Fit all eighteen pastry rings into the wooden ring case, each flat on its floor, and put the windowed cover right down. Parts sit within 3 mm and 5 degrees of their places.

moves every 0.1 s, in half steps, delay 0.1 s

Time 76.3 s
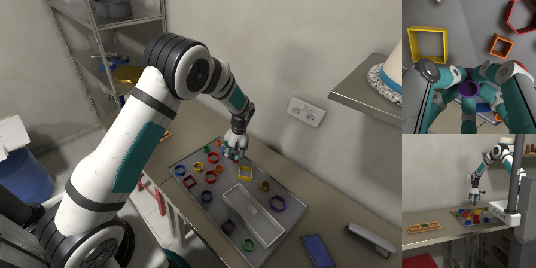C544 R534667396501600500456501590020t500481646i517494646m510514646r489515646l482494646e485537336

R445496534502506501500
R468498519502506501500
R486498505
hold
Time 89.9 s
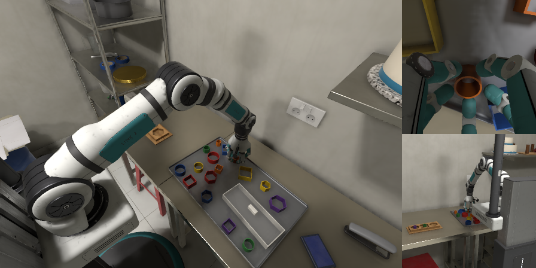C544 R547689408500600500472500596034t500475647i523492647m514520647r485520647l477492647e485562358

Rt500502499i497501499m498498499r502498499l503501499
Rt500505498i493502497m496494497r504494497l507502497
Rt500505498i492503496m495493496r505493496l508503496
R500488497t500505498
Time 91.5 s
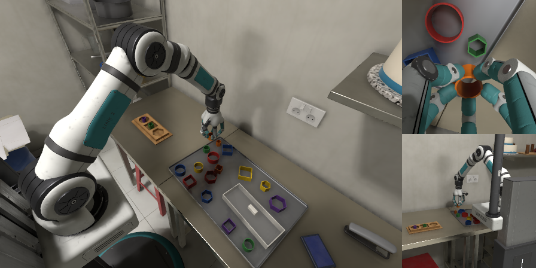C544 R510667429501600500476500597027t500478646i521493647m513517646r487517646l479493646e462541363

R404498551
R404498551502502501500
R403498549500502503500
R403498549502502501500
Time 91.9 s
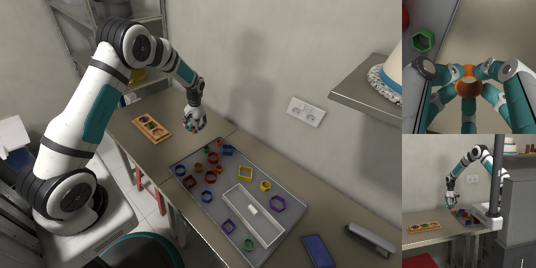C544 R489667440500600500478500598027t500478646i521493647m513517646r487517646l479493646e452541369

R404498551502504501500
R404498551
R404498551500502500500
R403498549500502500500
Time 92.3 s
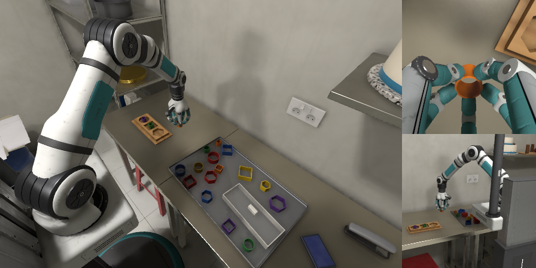C544 R468667452501600500481500598027t500478646i521493647m513517646r487517646l479493646e443542374

R403498549502502501500
R403498549502504501500
R406496549
R404498551
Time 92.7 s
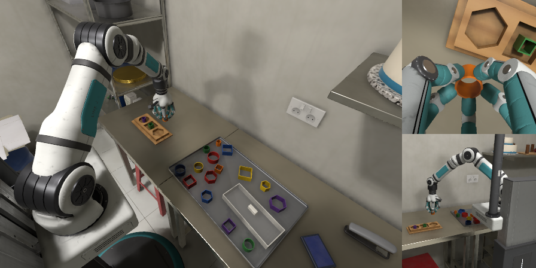C544 R447667463501600500483500598027t500478646i521493647m513517646r487517646l479493646e433547380

R404498551502502501500
R403500549502504501500
R404506548
R412522544500502500500
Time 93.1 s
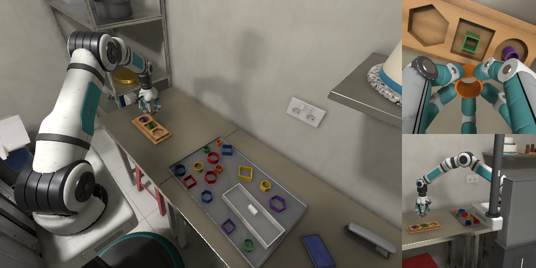C544 R426668475501600500485500599027t500478646i521493647m513517646r487517646l479493646e423555385

R427544537500502500500
R448556526502502501500
R474550511
R493532502
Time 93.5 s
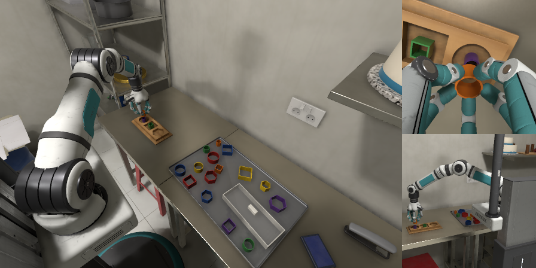C544 R414679481501600499486501599027t500478646i521493646m513517646r487517646l479493646e418567391

R500512497i492501497m497494497
R500500497
hold
hold
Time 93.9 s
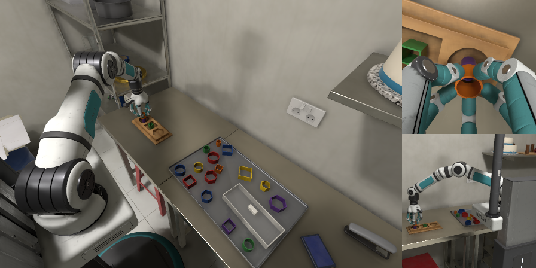C544 R414680481500600500486500599027t500478646i521493647m513517646r487517646l479493646e418568391

R501498498
R501500498i493503496m496495497
hold
R500502497
R500504497
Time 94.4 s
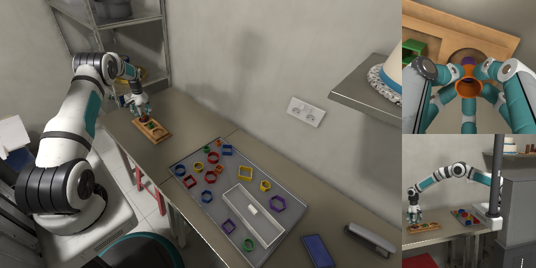C544 R414681481500600500486500599027t500478646i521493646m513517646r487517646l479493646e418569391

R501506496
R501506496
R501508496
R500508497
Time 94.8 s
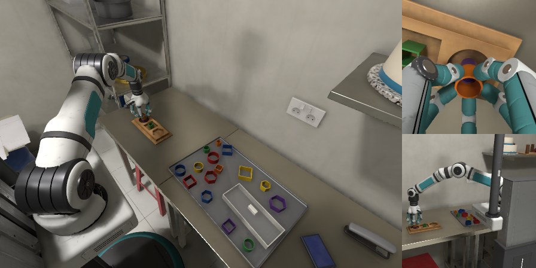C544 R414683481500600500486500599027t500478646i521493646m513517646r487517646l479493646e418570392

R500508497
R500508497
R500508497
R500506497
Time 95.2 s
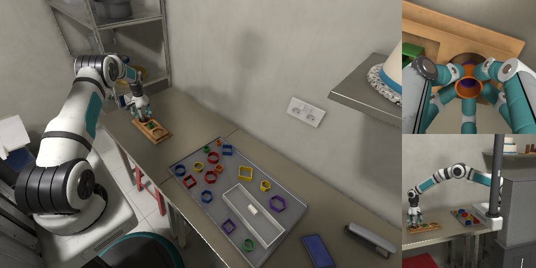C544 R414685481500600500486500599027t500478646i521493646m513517646r487517646l479493646e418572392

R500508497
R500508497
R500508497
R500506497
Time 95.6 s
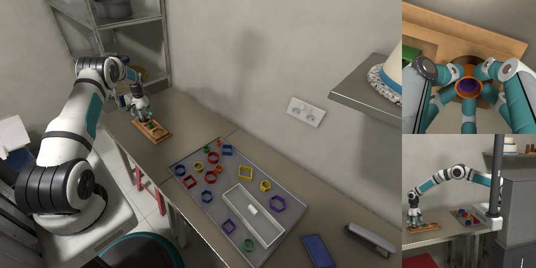C544 R414687481500600500486500599027t500478646i521493646m513517646r487517646l479493646e418573393

R500504497
R500500497
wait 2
Rt500502499i497501499m498497499r501497499l504501499
Rt500499500i499500500m500499500r500499500l501500500
Ri501500500m500501500r500501500l499500500
Rm500501500r500501500
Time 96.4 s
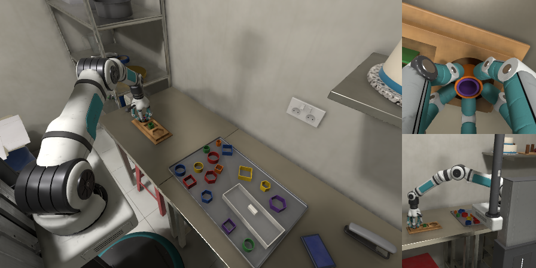C544 R414689481500600500486500599030t500476646i522493647m514519647r486519647l478493647e418574393

Rt500499500i501500500m501501500r500501500l499500500
Ri501500500r499501500l499500500
Rt500495500i505498500m503504500r497504500l495498500
Rt500494500i506498500m504506500r496505500l494498500
hold
Ri503499500r498503500
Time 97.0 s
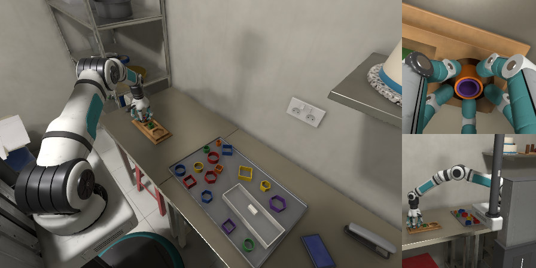C544 R414689481500600500486500599041t500471646i527491647m517523646r483523647l473491647e418574393

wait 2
Rm501502500
hold
R500488497
R501470496
R504446491
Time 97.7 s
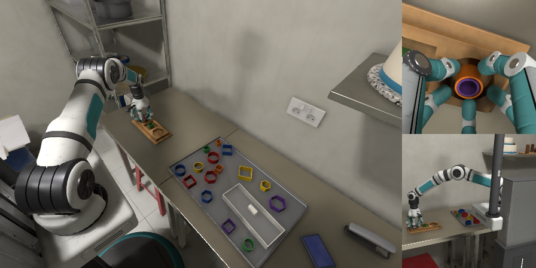C544 R414687481500600500486500599044t500470646i528491647m518525646r482524647l472491647e418572392

R510424483m500499500
R524416468500498500500
R540426447
R553448427500498500500
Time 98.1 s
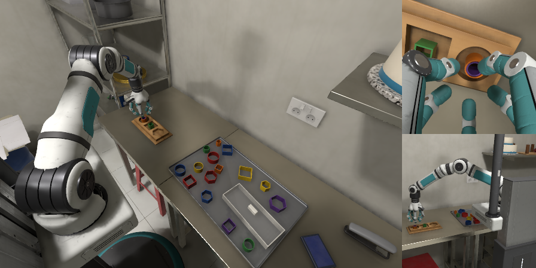C544 R418672477500600501485499599044t500470646i528491647m518525646r482524647l472491647e421556386

R561472416
R565488414497496500500
R566496412
R565498411498498499500
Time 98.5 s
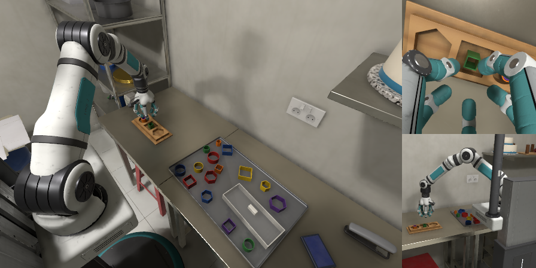C544 R431667459500600500483500599044t500470646i528491647m518524646r482524647l472491647e427541376

R565498411500498500500
R566498412500496500500
R566498412
R566498412498498499500
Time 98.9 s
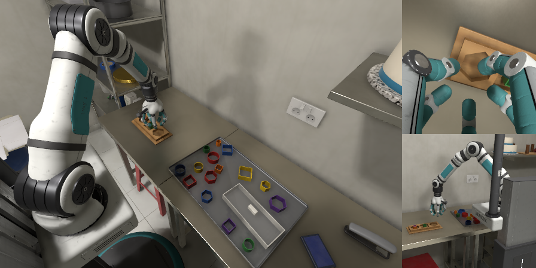C544 R445667440500600501481499598044t500470646i528491647m518524646r482524647l472491647e433532367

R566498412498498499500
R565498411498498499500
R565496411498496499500
R566496412
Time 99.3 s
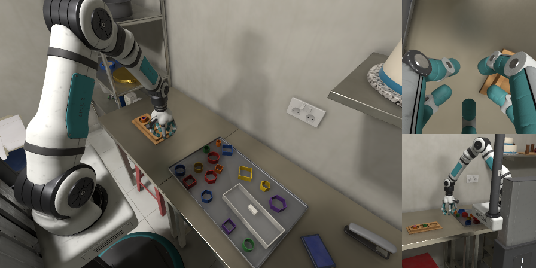C544 R459667422500600500479500598044t500470646i528491647m518524646r482524647l472491647e439526357

R566498412500498500500
R566500412500498500500
R566498412498498499500
R565498414498498499500
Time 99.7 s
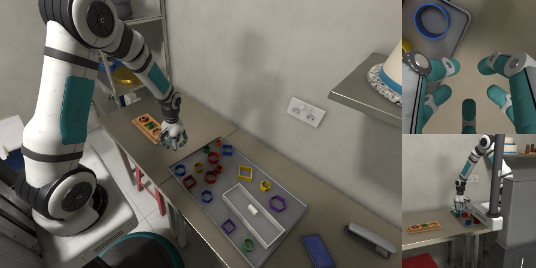C544 R474667403499600500477499597044t500470646i528491647m518524646r482524647l472491647e446522348

R563498413498496499500
R565498411
R566498412
R566498412498498499500
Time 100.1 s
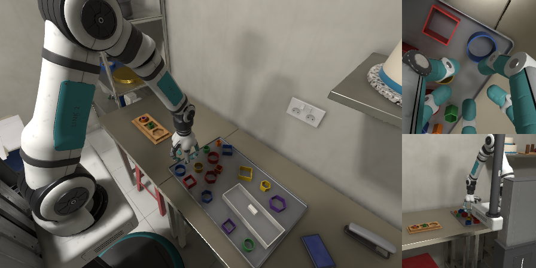C544 R488667384500600500475500597044t500470646i528491647m518524646r482524647l472491647e451520340

R566498412498496499500
R566498412
R566498412500498497500
R566500412498498499500
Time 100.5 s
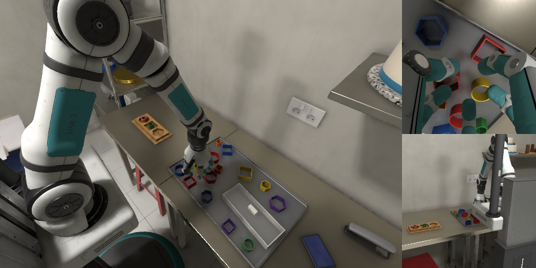C544 R502667366500600500474500596044t500470646i528491647m518524646r482524647l472491647e457519331

R566500412500498500500
R568498413500496500500
R566498412
R565498414498498499500
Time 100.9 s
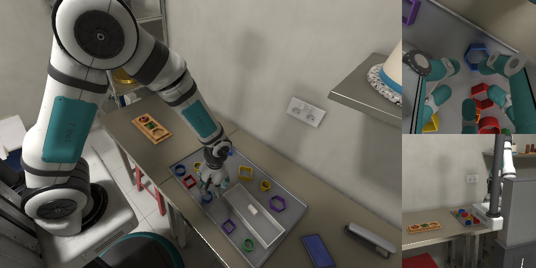C544 R516667347499600501471499596044t500470646i528491647m518524646r482524647l472491647e464521323

R565498414498498499500
R568498413
R566500412498498499500
R565504414498496499500
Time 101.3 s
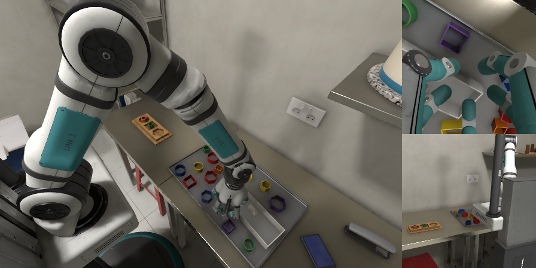C544 R531667328499600501470499595044t500470646i528491647m518524646r482524647l472491647e471524315

R564514415
R555534426498498499500
R542558441498498499500
R526564462
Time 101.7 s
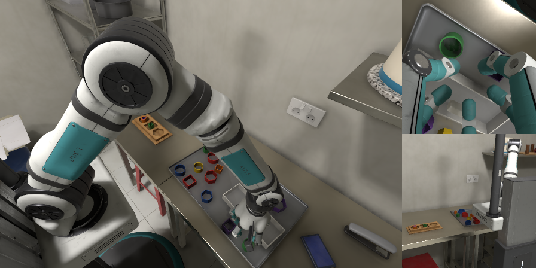C544 R544672311499600500468499595044t500470646i528491647m518524646r482524647l472491647e482532309

R512554484
R501534496
hold
R497500500
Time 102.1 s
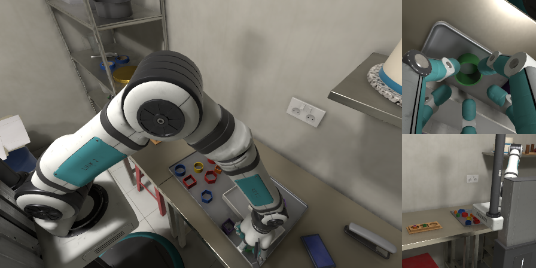C544 R547683308499600500467500595044t500470646i528491647m518524646r482524647l472491647e487537307

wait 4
R497498500
hold
hold
hold
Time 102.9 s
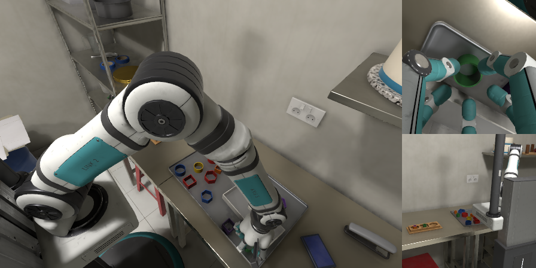C544 R546683308500600500468500595044t500470646i528491647m518524646r482524647l472491647e487537308

R497510500
R499524502
R500530500
R498526499
